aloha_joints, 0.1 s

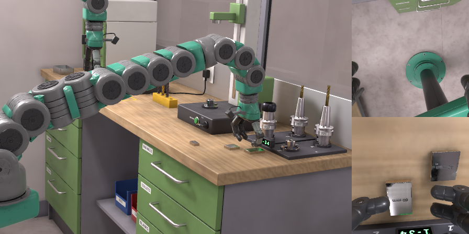R joints 22 24 0 0 4 33 -93, 804 -510 929, 15 1 -99, 33 94 6, 45, tips 0 -32 129, 12 31 131, -12 30 130. L joints -29 8 0 15 1 32 88, 530 -54 1114, 0 0 -100, -52 -85 0, 126, tips 0 75 145, 12 -74 147, -12 -74 147. Camera -766 -1522 1460, 74 63 -24, 66 -75 5
[-0.499, 0.137, -0.006, 0.268, 0.011, 0.553, 1.527, 1.00, 0.000, 0.075, 0.145, 0.012, -0.074, 0.147, -0.012, -0.074, 0.147, 0.390, 0.421, 0.009, 0.009, 0.064, 0.571, -1.625, 0.36, 0.000, -0.032, 0.129, 0.012, 0.031, 0.131, -0.012, 0.030, 0.130]

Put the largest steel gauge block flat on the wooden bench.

[-0.499, 0.137, -0.006, 0.268, 0.011, 0.553, 1.527, 1.00, 0.000, 0.075, 0.145, 0.012, -0.074, 0.147, -0.012, -0.074, 0.147, 0.400, 0.438, 0.016, -0.006, 0.073, 0.567, -1.647, 0.36, 0.000, -0.032, 0.130, 0.012, 0.031, 0.131, -0.012, 0.030, 0.131]
